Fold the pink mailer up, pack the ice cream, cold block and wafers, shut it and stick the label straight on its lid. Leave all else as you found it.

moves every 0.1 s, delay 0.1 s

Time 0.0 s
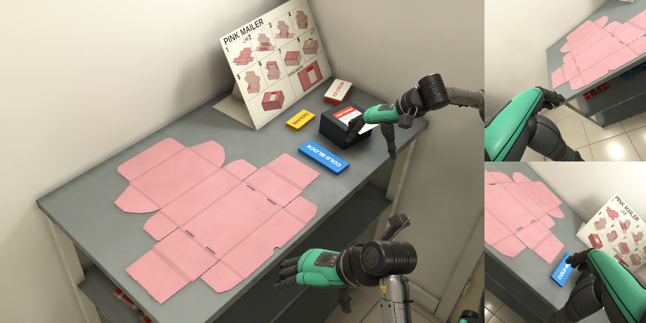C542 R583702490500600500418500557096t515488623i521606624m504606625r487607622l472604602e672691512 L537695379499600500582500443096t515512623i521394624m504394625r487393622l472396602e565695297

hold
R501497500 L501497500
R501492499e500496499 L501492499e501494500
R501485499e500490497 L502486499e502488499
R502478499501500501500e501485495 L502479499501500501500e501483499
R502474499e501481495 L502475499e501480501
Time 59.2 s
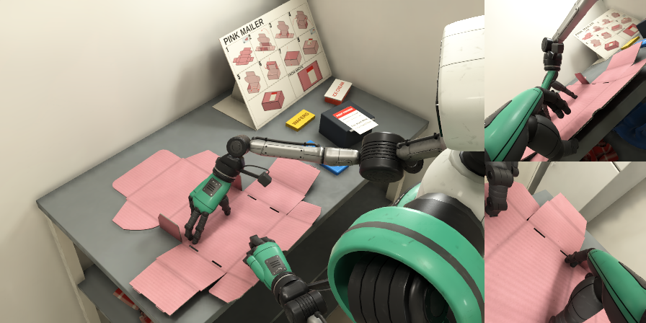C542 R483739456493600502433497426096t515484622i524606624m507605625r490540566l479539559e580682458 L514730427475581552536558427033t515477624i523430625m506428624r490460565l479461559e569697309

Rt500509503 L483479526498489499500t504465485i499514496m500514495r500500497l501499497e526508544
Rt502510503i501499500m499502501 L487486520499491500500t503472486i499512496m499511496r500500497e510506529
L492493511t502480491i499509497m499509498r500500497l500500498e486506503
Rt507510504 Lt500486495i500503500m500502501r500500497l500500498e471505489
Rt509510503i502497501 L494499504501499500500t499493498i501498502m501496504r500500497l500500498e465505487
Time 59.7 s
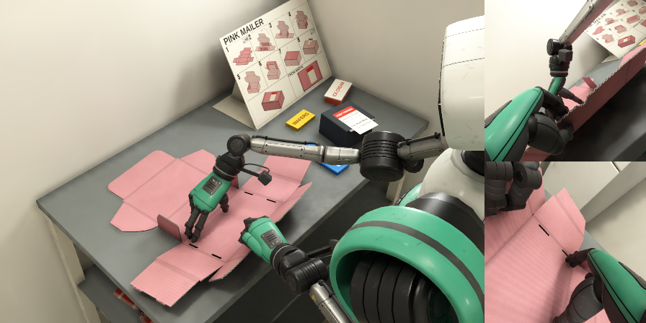C542 R483738457493600503433498426096t509485621i523608623m506607626r490540566l479539559e580682458 L511723433470583547544556430000t518460620i522445621m505447618r490459561l479460555e569700317

Rt510511504 Lt497500501i501493503m501491505r500499497l500499498e462503487
Rt512511504i502496501m500501500 Lt497508502i501490503m501489504l500499498e460502488
Rt512512504 Lt497510503m500491503r500499497l500499498e457499488
Rt512511504i501494502 L494499504500499500500t497508502i501495502m500495502r500501505l500501505e459499494
Rt513510503i500493502m500499501 L487496512500493500500e480505512
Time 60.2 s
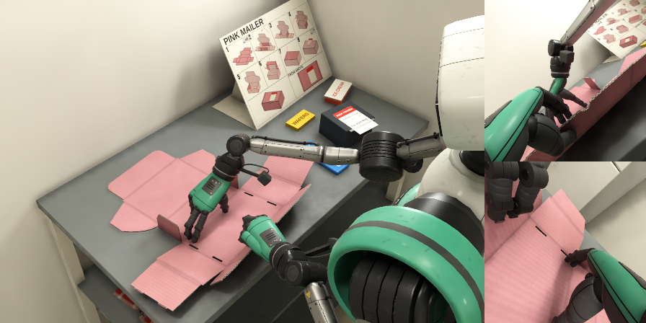C542 R483739457493600503434497425096t511485622i524607623m506608625r490540566l479539559e579681458 L510723434469582548545557431024t517474624i523435625m506435624r490458557l478459552e550700312

Rt513509503i500491503 L480495520501487500500t496498500e502511531
Rt513508502i499490503 L476497525503484502500t495493499e508511538
Ri499490503 L475502525504485505500t497489498r500500502l501500502e503508535
Rt513507502i499490503m501498501 L476507522505486506500t499486498r500500502e498505530
R504516499t513506502i499490502 L480511518505488506500t501485498e494504525
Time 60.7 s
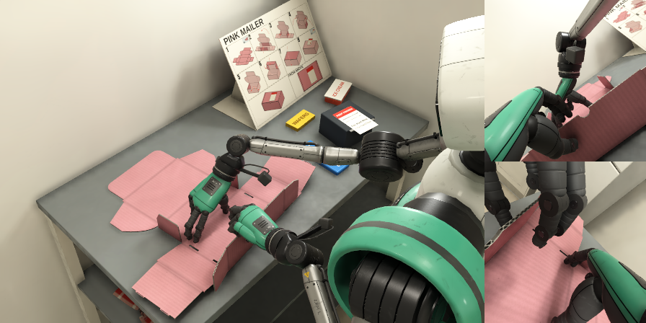C542 R483739457492600502434497425096t514486622i524601626m506608625r490540566l479539559e579682458 L501723443457579543556561444032t512481625i524434626m506434625r490459564l479461558e550704327

Ri499491502 L484513514505493505500t501486498r500501501e486502516
Rt512505501m501497501 L487514511504498505500t502489498r500501501e480501508
Rt511506501 L490512507e481499504
Rt511506501 L492510505501500502500t503494498e486499503
Rt511505501i500493501 Lt504495499e491499503
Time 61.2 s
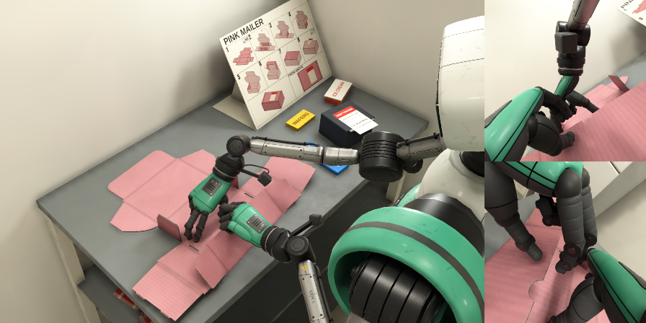C542 R483739457492600502434496425096t518486622i523599626m505607625r490540566l479539559e579681457 L496726447448573545556568453021t512469624i524434626m506434625r490460566l479461559e544705331

L493506503500500500500
Rt507505501i501494501 L500495497497502497500t505497500
Rt506505501 L508486490494506495500
Rt503505501 L516484484493511494500t504499501
Rt499506501 L520488479494514494500t502504501i500498500m500498500
